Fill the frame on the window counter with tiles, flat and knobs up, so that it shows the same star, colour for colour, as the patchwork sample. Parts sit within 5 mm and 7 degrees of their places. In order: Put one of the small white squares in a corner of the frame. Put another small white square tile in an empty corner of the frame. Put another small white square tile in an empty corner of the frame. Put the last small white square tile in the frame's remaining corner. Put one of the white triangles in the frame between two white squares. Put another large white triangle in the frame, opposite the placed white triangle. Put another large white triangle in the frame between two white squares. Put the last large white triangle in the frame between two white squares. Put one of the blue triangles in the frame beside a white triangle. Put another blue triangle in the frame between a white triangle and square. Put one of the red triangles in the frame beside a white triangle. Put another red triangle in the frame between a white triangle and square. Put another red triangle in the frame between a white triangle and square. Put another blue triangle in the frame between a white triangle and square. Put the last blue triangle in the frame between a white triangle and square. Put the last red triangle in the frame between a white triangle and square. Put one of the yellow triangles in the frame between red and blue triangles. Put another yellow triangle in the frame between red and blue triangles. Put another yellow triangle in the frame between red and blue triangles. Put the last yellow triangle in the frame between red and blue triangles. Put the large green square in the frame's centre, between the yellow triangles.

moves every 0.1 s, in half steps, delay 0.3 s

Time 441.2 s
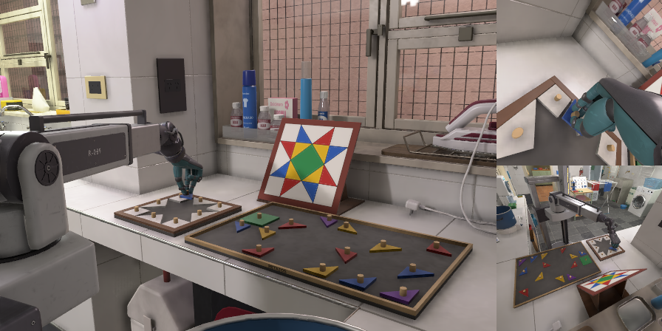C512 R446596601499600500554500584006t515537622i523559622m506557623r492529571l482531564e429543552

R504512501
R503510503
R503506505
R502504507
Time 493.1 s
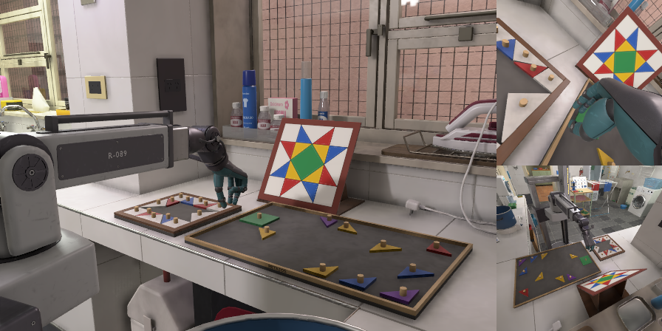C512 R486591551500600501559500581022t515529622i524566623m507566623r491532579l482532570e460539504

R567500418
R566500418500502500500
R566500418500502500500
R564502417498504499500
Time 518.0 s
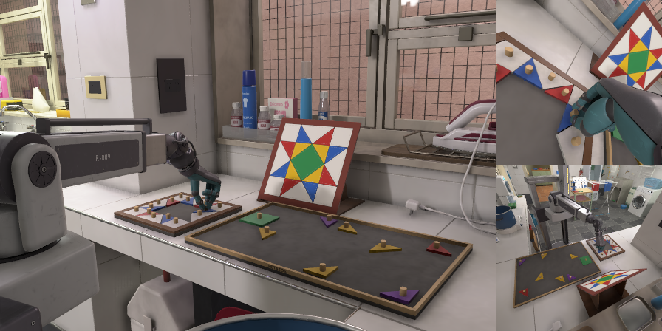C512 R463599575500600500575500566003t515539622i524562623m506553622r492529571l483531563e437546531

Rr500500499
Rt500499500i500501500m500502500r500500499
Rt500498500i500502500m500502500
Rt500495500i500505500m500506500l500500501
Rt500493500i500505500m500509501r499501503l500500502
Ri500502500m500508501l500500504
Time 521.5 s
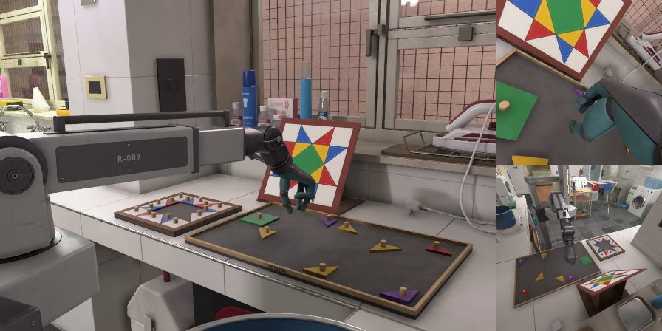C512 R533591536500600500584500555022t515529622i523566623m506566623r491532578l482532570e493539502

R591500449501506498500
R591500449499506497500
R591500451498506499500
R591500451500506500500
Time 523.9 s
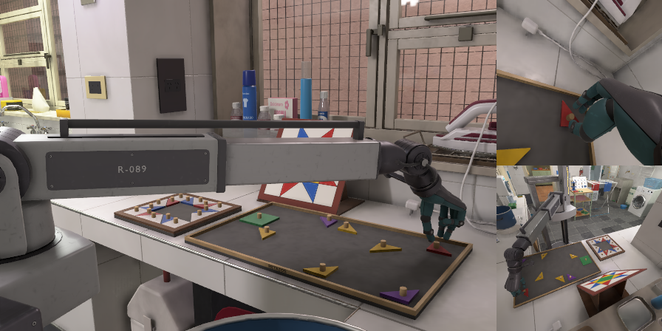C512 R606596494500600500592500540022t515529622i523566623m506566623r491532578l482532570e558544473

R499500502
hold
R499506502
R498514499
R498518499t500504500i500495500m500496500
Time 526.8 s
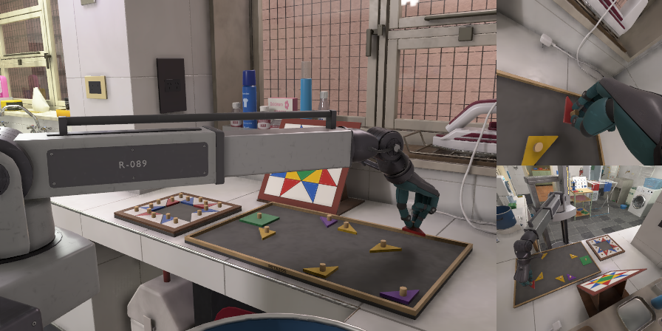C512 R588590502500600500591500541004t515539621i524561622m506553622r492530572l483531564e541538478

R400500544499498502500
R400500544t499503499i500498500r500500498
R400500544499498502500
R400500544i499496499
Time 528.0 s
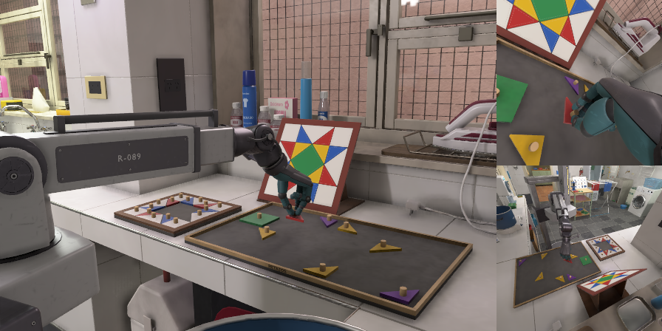C512 R520590530501600500590499544004t515539621i524561623m506554623r492530571l483531563e479538498

R401502542
R402502545
R402500545
R401500542499498502500
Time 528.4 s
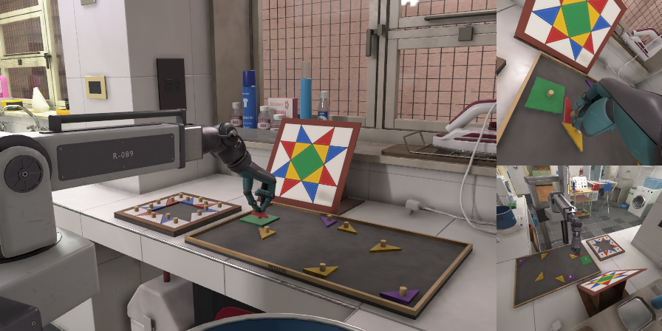C512 R498590540501600500589500545004t515539621i524561623m506554623r492530571l483531563e460538504

R401500542
R403500543501498503500t500504499i499497499
R407504542501496503500
R412508540
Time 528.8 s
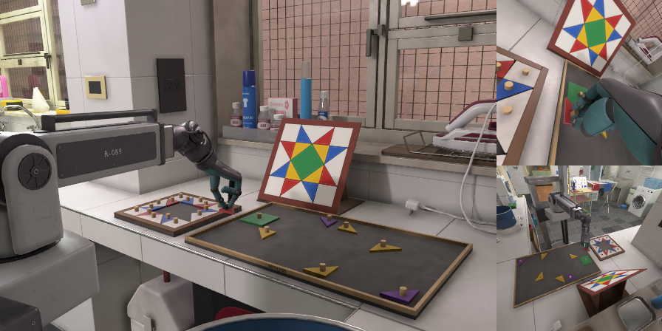C512 R475589549501600499589500546004t515539621i524561623m506554623r492530571l483531563e441538511

R425512533
R442514526
R459514518
R475512513
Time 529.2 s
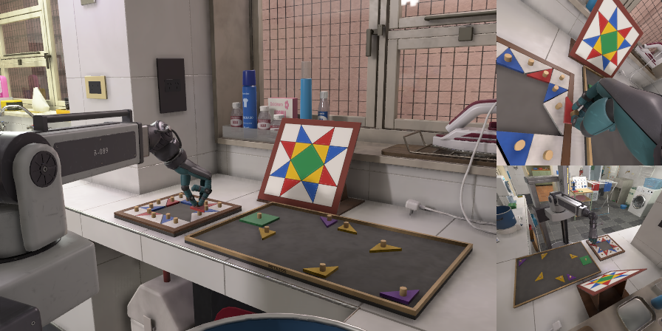C512 R455591558500600500588500547003t515539622i524561622m506554623r492530571l483531563e426539518

R487506508
R497502503
hold
hold
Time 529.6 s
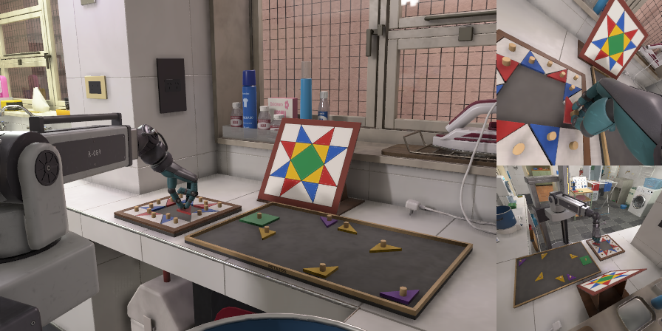C512 R448593561500600500588500547003t515539622i524561622m506554623r492530571l483531563e420541520

hold
hold
R504500499
hold
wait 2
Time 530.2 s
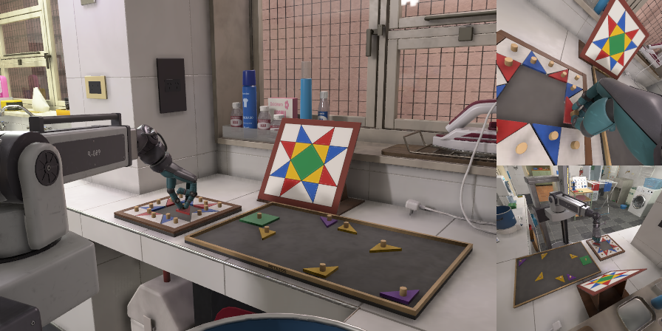C512 R448593560500600500588500547003t515539622i524561622m506554623r492530571l483531563e421541520

R503510499501500498500
R501518498503502497500
R501518498
R503516499
R502514501
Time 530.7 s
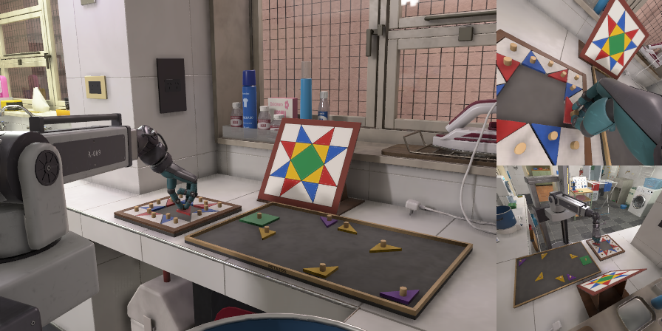C512 R449595560501600501588499547003t515539622i524561622m506554623r492530571l483531563e420543520

R502514501
R503510497
R506506494
R506504494
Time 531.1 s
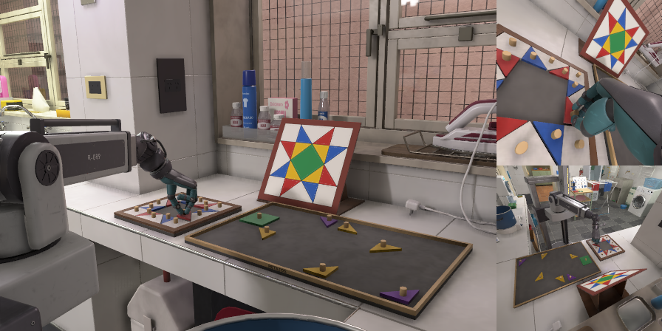C512 R448598560501600501589498546003t515539622i524561622m506554623r492530571l483531563e420546520

R504502495t501503499i500498500m500501500r500500499
Rt500501500i500499500m500501500
Rt500499500i500500499r499500500
Ri499500500r499500500
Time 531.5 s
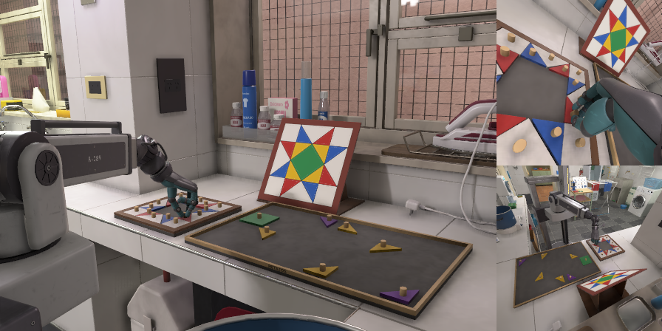C512 R449600559501600501589498546003t515539622i524562622m506554623r492530571l483531563e420546518

Rt500499500i500501500m500501500r500500499
Rt500499500i500501500m500502500r500500499
Rt500497500i500504500m500504500
Rt500493500i500506500m500508500r500500502l500500502
Rm500509500r500501503
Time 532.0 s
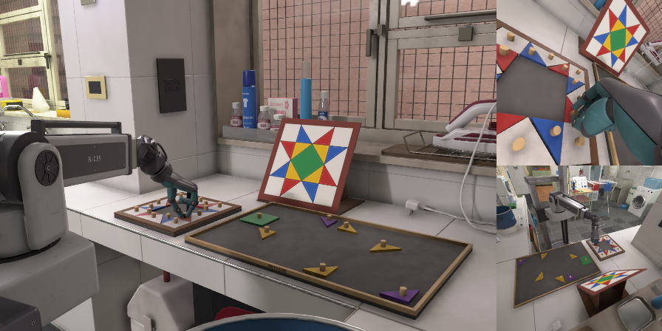C512 R449600559501600501589498546006t515538622i524563623m506555622r492530572l483531563e420546518

Rr500501503l500500502
Rr500501503l500501502
Ri500499500r500501503l500501502
Ri500498500l500501505
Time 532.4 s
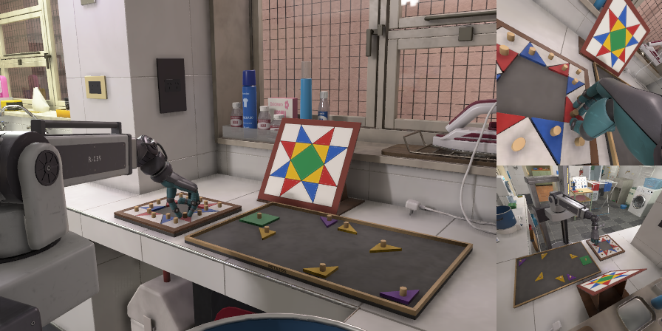C512 R449600559501600501589498546020t515531622i524569623m506564622r492530574l482531565e420546518

Ri500497500
Ri500497500r500500501l500501502
R502498501t500498500i500499500m500501500l500501501
R502488501
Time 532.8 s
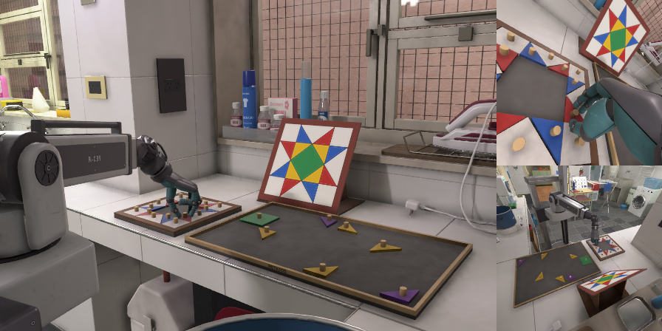C512 R449600559501600501589498546021t515531622i524567623m506565622r492532578l482532570e420546518

R504474501l500500501
R506468500
R513468498498498499500
R530478493498494499500
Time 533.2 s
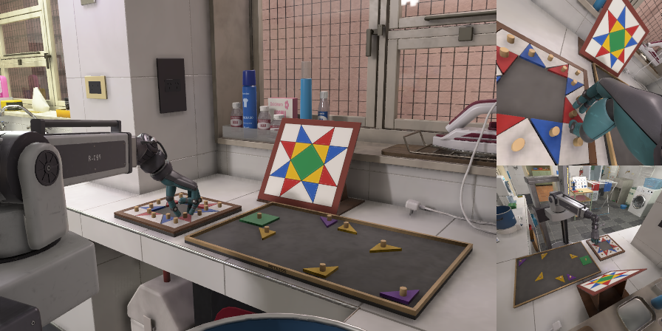C512 R449597559501600502589498546022t514529622i524566623m506566622r492532578l482533570e420544518

R545486489500492500500
R564494482500488500500
R579500475500484500500
R589500469500482500500
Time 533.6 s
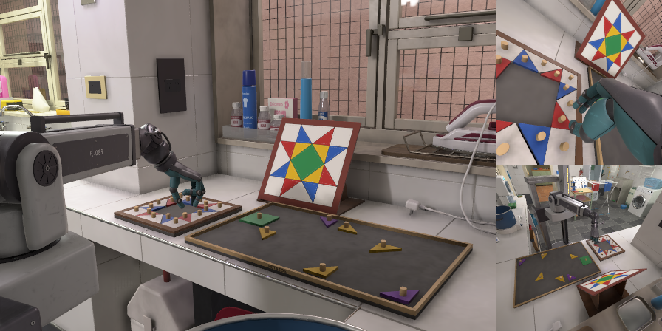C512 R455591557501600501587498550022t514529622i524566623m506566622r492532578l482532570e425540516

R594500462500482500500
R593500458500482500500
R592500453498480499500
R590500448498480499500
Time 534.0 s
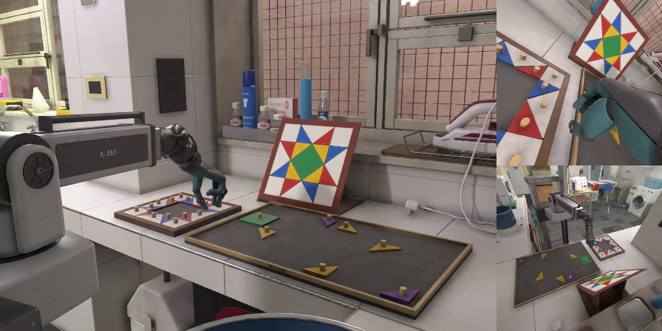C512 R474591550501600501579499561022t514529622i524566623m506566622r492532578l482532570e443539508

R584502447500482500500
R576506446500482500500
R568512450498484499500
R555516459498486499500
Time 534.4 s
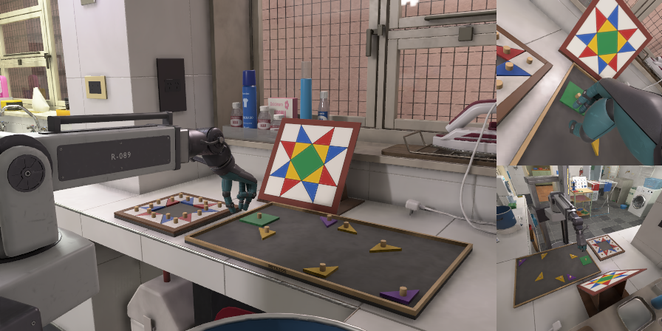C512 R493591539500600500569500572022t514529622i524566623m506566622r492532578l482532570e461539497

R542518467500490500500
R528516477500494500500
R517512485498496499500
hold
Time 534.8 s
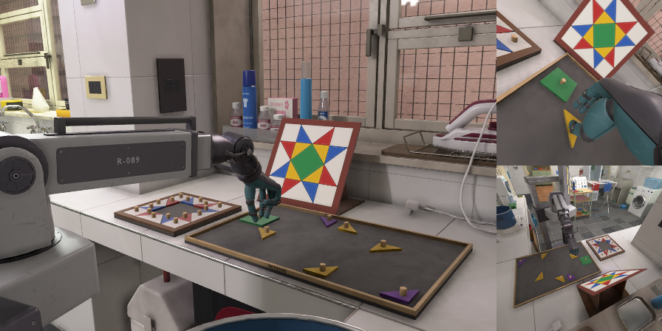C512 R505594529500600500561500579022t514529622i524566623m506566622r492532578l482532570e473542489

R503502499500500500500
hold
hold
hold
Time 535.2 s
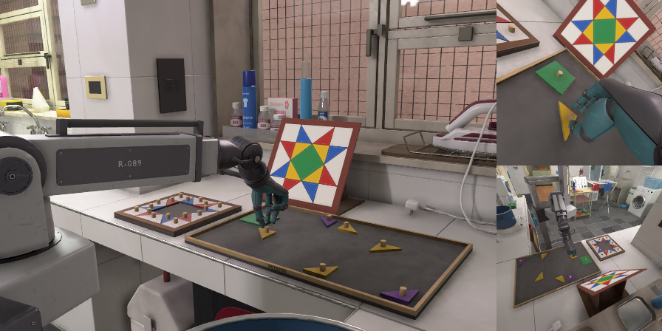C512 R508596527500600500559500581022t514529622i524566623m506566622r492532578l482532570e476543487

hold
hold
R499500502
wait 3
R501512503
R502522501t501502500i500499500m500499500
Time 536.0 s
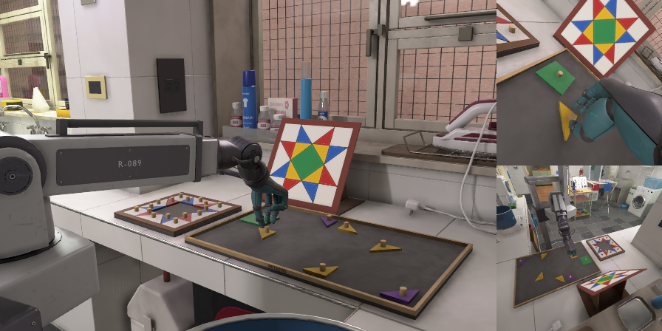C512 R507596527500600500559500581022t514529622i524566623m506566622r492532578l482532570e475543487

R502520501t501505500i500496500m500496500
R502514501
R499510502t500504500i500495499m500496500
Rt500504500i500495499m500496500
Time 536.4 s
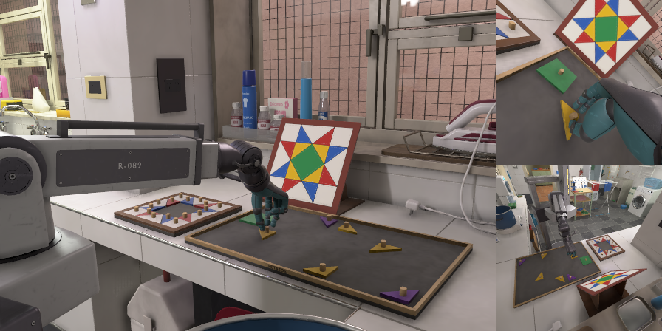C512 R507599527500600500559500581019t515531622i524565623m506565622r492532578l482532570e476546487

Rm500496500
R502500501t500503500i500499500m500496500
Rt500504500m500496500
Rt500499500i500499500m500496500
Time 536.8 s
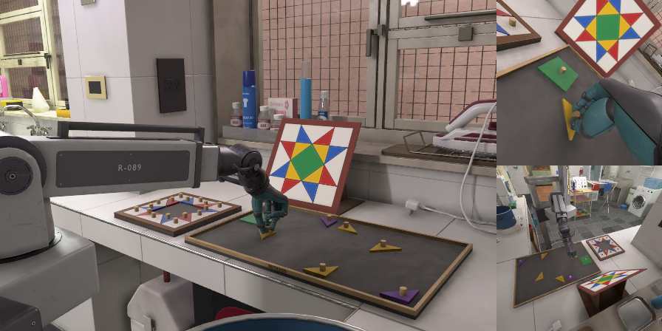C512 R507600527500600500559500581009t515536622i524559622m506559622r492532578l482532570e475547487

Ri500495499m500501500
hold
Rt500502500i499500500m500499500
Rt500508498i499500500m500496499r500499497l501500499
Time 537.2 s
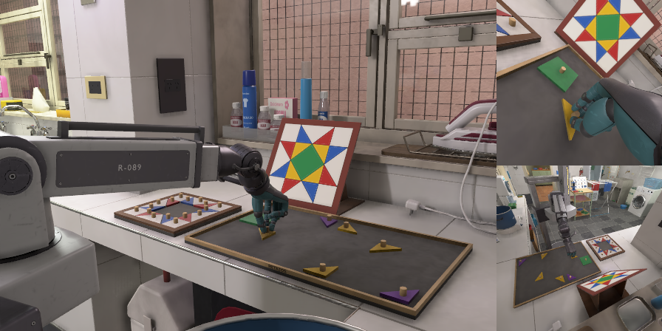C512 R507600527500600500559500581007t515535622i524558622m506557623r492532578l482532570e476547487

R502496501r500499496l501499497
R502482501t500506498i500498500r500499496l501499496
R499468502r500499496l501499496
R496462505r500499496
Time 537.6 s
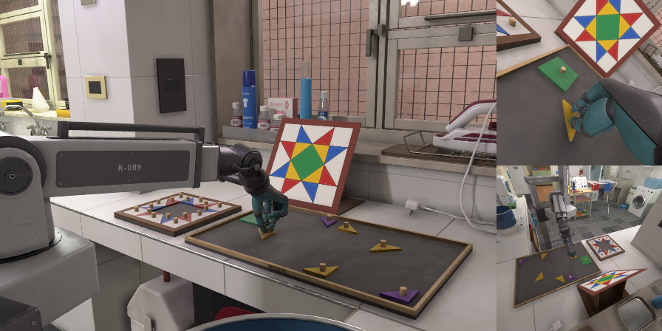C512 R507600527500600500559500581006t515536622i524557622m506557623r492531577l482532569e476546487

R493462508r500499496l501500498
R483472520
R471482533
R458492548
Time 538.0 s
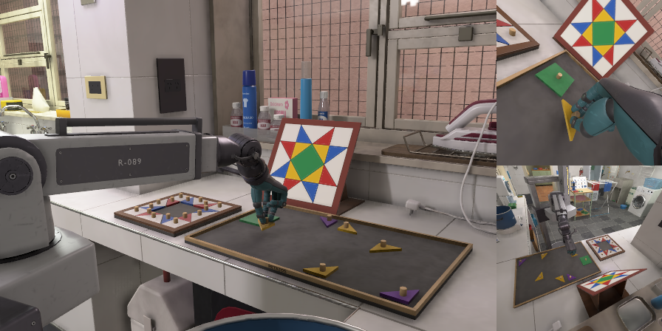C512 R507592528500600500559500580006t515536622i524557622m506557623r492530572l483531564e475540488

R449498557
R440500565
R434500569
R434502569
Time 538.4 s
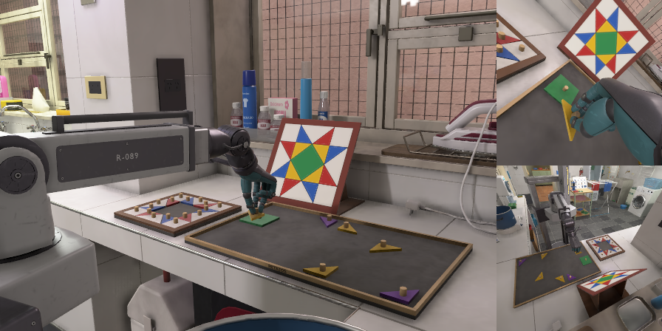C512 R497590538500600500559500580006t515536622i524557622m506557623r492529571l483531564e467538496

R434502569
R434500569
R434500569502502501500
R436500570
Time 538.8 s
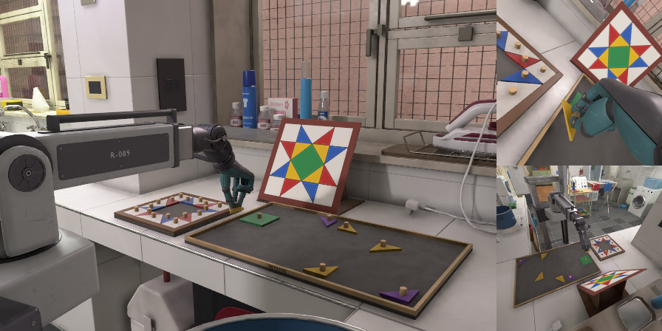C512 R483590553500600500559500580006t515536622i524557622m506557623r492529571l483531564e456538508

R436500570
R440504565
R447510557
R456514547
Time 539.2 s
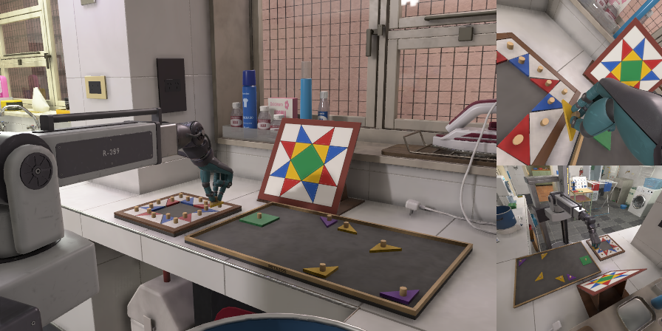C512 R468590569500600500560500580006t515536622i524557622m506557623r492529571l483531564e444538522

R465516537499500502500
R478514524
R488510513
R496504507
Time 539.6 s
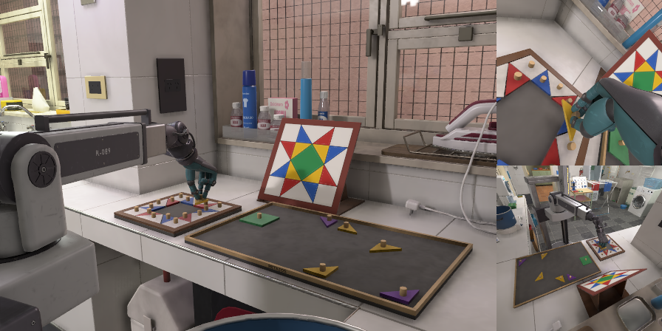C512 R457592579500600500560500580006t515536622i524557622m506557623r492529571l483531564e436540532

hold
R502500501
Rt501505498m500496498r500500498
hold
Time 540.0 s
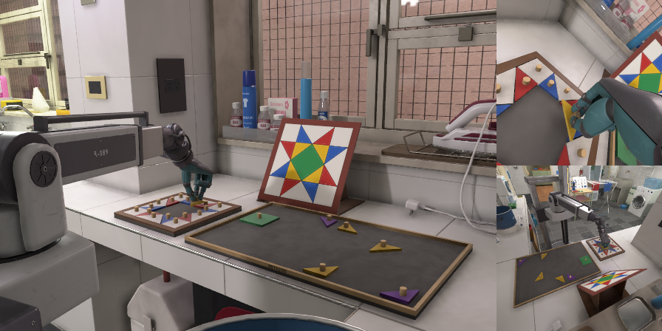C512 R455594581500600500560500580006t515536622i524557622m506557623r492529571l483531564e434541534

hold
R503500499
hold
hold
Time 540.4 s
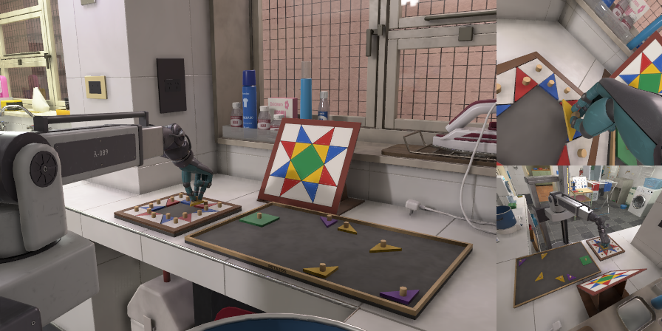C512 R455594581500600500560500580006t516536622i524557622m506557623r492530571l483531563e434541534

hold
R504510501
R504518501500498500500
R502518501
R502516501
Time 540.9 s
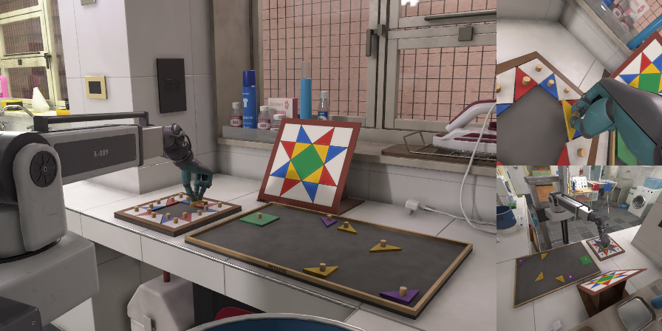C512 R455594581500600500560500580006t516536622i524557622m506557623r492530571l483531563e434542534

R502514501
R502514501
R506510502
R508506502
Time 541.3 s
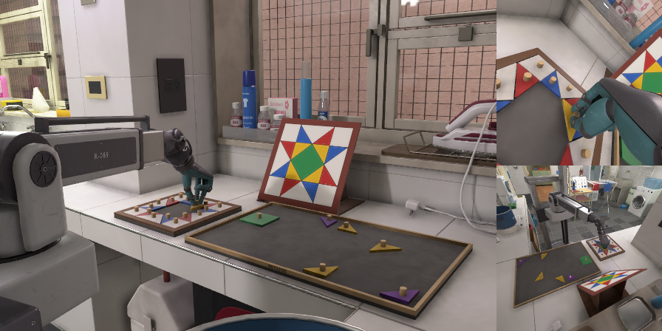C512 R456598581500600500560500580006t516536622i524557622m506557623r492530571l483531563e435545534

R508502502
R506502502t500504499i500499500m500497499
Rt500501500m500499500r500500499
Rt500499500i500501500m500501500r500500499
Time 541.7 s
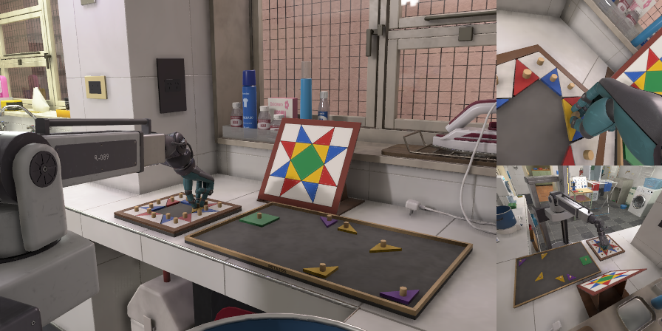C512 R456600582500600500560500580006t516536622i524557622m506556623r492530571l483531563e435547534

Rr499500500
Ri500501501m500501500r499500500
Rt500499500i500502501m500502500r500500499
Rt500497500i500503501m500504500r500500499
Rt500493500i500507501m500507500r500500502l500500502
Rt500493500r500501503l500500504
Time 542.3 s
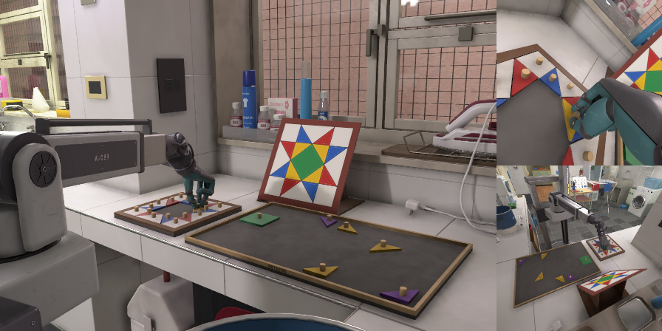C512 R457600582500600500560500580009t516534622i524558622m507558623r492530571l483531564e436547534

Rt499495500l500500504
Rt499499500r499501503l500501503
Rt500502500r499501503l500501502
Rl500501502
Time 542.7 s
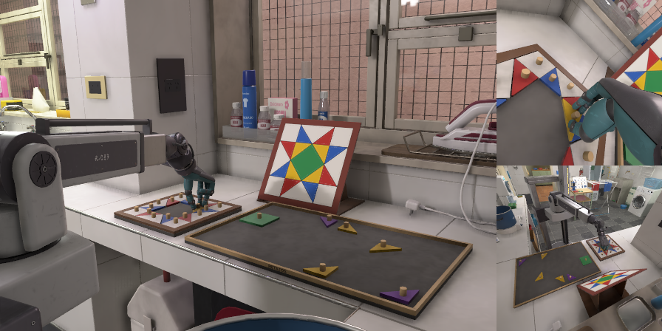C512 R457600582500600500560500580022t515528622i524565623m507565623r492530574l482531567e436547534

Rt500502500l500501502
Rt500502500r500500501l500501502
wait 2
R502486501t499500500i500501500m500501500
R504470501t499499500
R507466498t500499500
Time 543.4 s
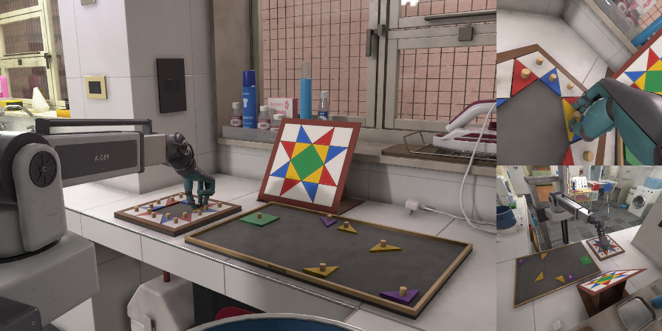C512 R457600582500600500560500580020t515530622i524565623m507565623r491531578l482532570e436547534

R513468493t500499500
R527476487500496500500
R544486480500494500500
R561494471500492500500
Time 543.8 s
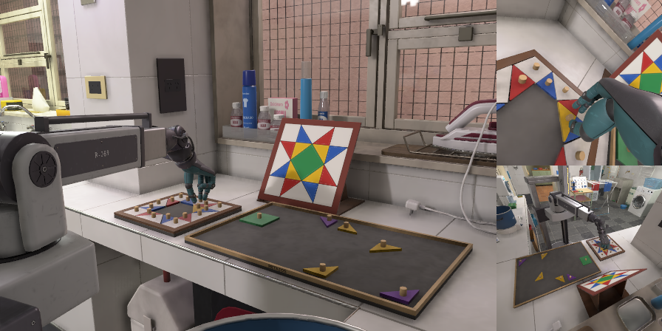C512 R458593581500600500560500580021t515530622i524566623m507566623r491531578l482532570e437541534

R578498466500492500500
R588500460500490500500
R593500456500488500500
R596500455500490500500
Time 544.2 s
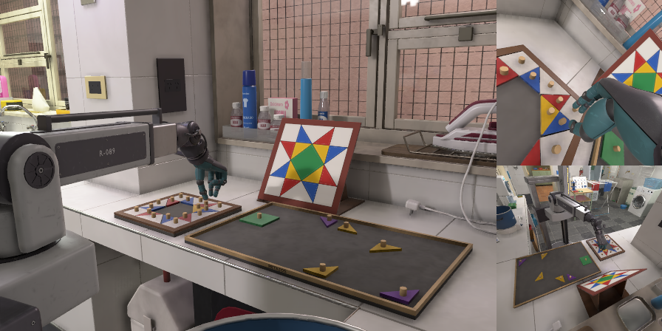C512 R471591575500600500555500584022t515529622i524566623m507566623r491531578l482532570e448539528

R598500455500490500500
R595500457500488500500
R595500457500488500500
R595500457498490499500
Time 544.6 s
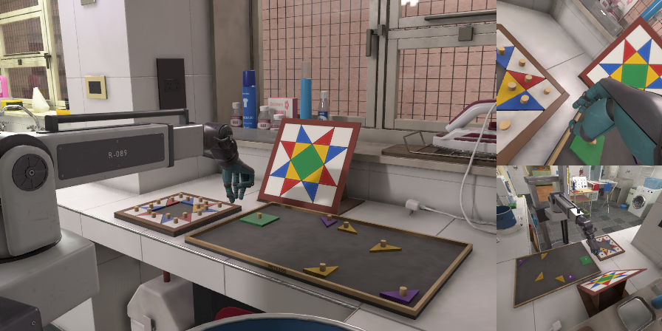C512 R492591565500600500547500588022t515529622i524566623m507566623r491531578l482532570e468539519

R595500457498490499500
R596500455501490498500
R594500454501488498500
R593500456500488500500
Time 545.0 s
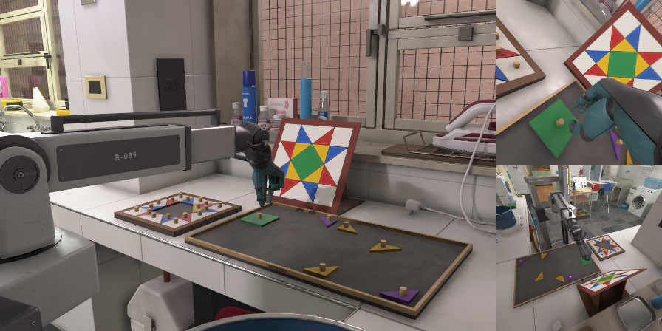C512 R513591555499600500539501592022t515529622i524566623m507566623r491531578l482532570e488539511

R593502458500490500500
R595502457498490499500
R593500456498490499500
R588504460500490500500
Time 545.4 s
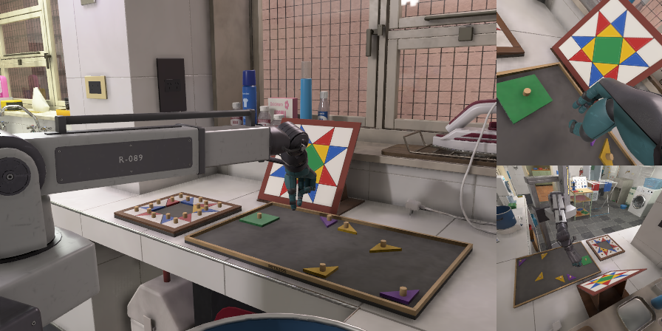C512 R534591545500600500531500595022t515529622i524566623m507566623r491531578l482532570e509540503

R578512464500490500500
R564516470500492500500
R549516478501496498500
R532516485499496497500
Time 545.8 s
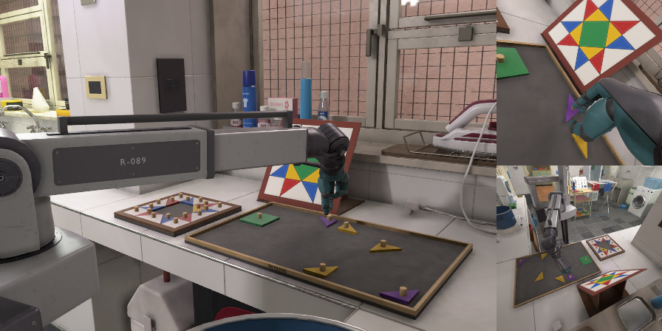C512 R553592536499600500523500597022t515529622i524566623m507566623r491531578l482532570e529541496

R519512491498498499500
R509506497
R502502501500500500500
hold
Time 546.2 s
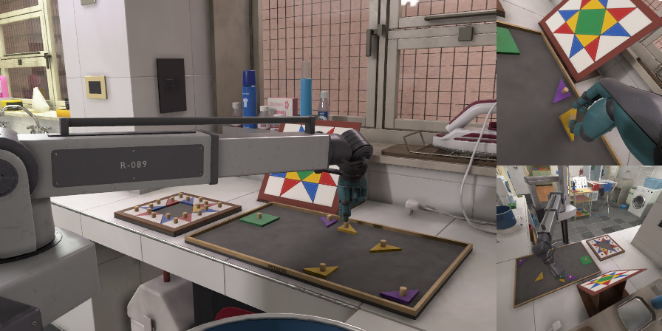C512 R561596532500600500520500598022t515529622i524566623m507566623r491531578l482532570e538543493

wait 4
R497500501
hold
R499500502
hold
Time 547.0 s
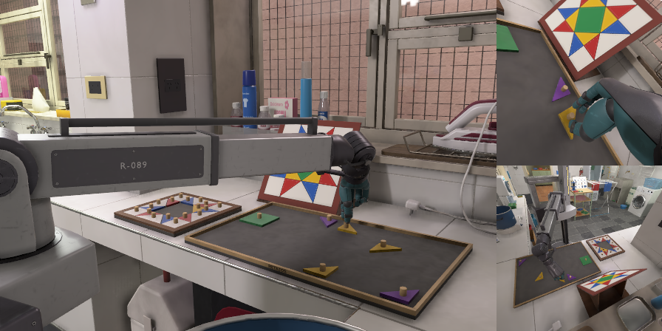C512 R561596532500600500520500598022t515529622i524566623m507566623r491531578l482532570e538544493

hold
R501510503
R501520503t500502500i500495499m500498500
R501520503t500506500i500492499m500495500
R499514502m500495500
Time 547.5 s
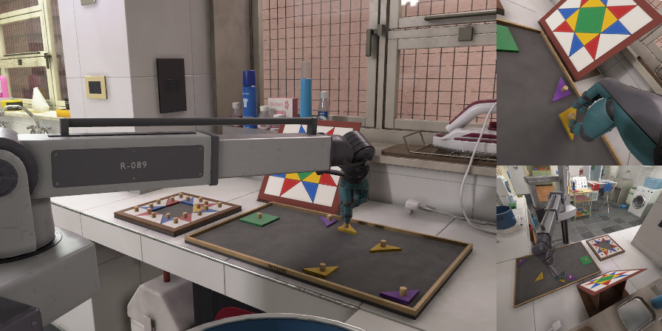C512 R561597532500600500520500598022t515529622i524566623m507566623r491531578l482532570e538544493

R499508502t500505500m500495500
Rt500504500i500497499m500495500
Rt500505500i500495499m500495500
Rt500500499i499500500m500495500
